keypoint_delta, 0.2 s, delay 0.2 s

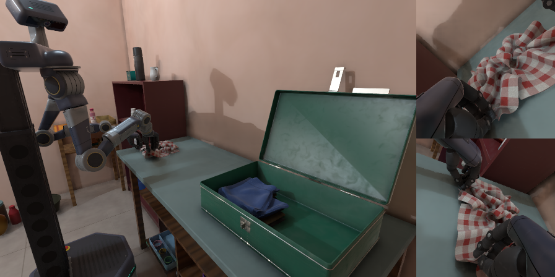R -343 392 1160, 0 100 2, -1 -2 100, 0, tips 16 46 122, 26 52 125, 4 53 124, -13 48 122, -28 50 109. L -458 436 1330, 27 95 14, -85 31 -43, 0, tips 15 -50 120, 23 -55 125, 3 -54 124, -13 -51 121, -28 -53 109. Base. Camera 450, -1 28 96, 100 3 0

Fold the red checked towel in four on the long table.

R500500500t503521489i494485493m501493497r500500500l500500500 L500492500496501499503498502t503484492i498514494m501507497r500501500l500501500 B500500500
